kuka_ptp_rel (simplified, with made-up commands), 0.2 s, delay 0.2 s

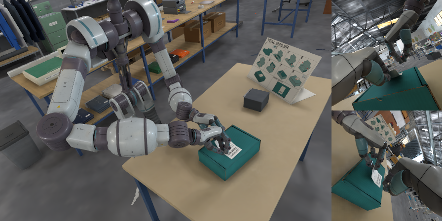R joints 70 51 -79 98 91 -26 -52, 712 -110 942, 41 18 -90, 18 95 27, 0, tips 21 50 152, 30 65 155, 6 63 154. L joints 15 11 -39 107 -58 -44 72, 660 -31 917, 76 -7 -64, -65 -7 -76, 0, tips 22 -50 152, 25 -65 155, 9 -56 79. Torso joints 555. Base. Camera 1049 -662 1673, -61 52 -60, 73 67 -17

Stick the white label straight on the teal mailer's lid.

R: PTP_REL {A1 -0.36, A2 -1.72, A3 -0.33, A4 -0.64, A5 -3.10, A6 0.48, A7 2.70}
R: GRIP(0.1)
L: PTP_REL {A1 0.08, A2 -0.03, A3 -0.01, A4 0.07, A5 0.01, A6 -0.04, A7 -0.11}
